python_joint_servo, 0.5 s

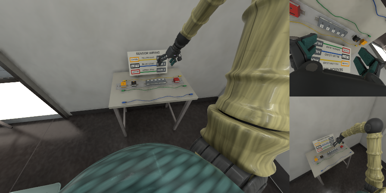R joints 156 19 -23 108 30 -31 -48, 717 -500 267, 39 19 -90, 6 97 23, 112. Torso joints 622. Base. Camera 122 -35 670, 61 -29 -74, -43 -90 0
arm.servo_j([2.719, 0.327, -0.408, 1.876, 0.522, -0.542, -0.842])
arm.gripper.move(0.112)
torso.move(0.622)
base.move(0.000, 0.000, 0.000)

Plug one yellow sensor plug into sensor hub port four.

arm.servo_j([2.690, 0.527, -0.262, 1.885, 0.584, -0.290, -0.842])
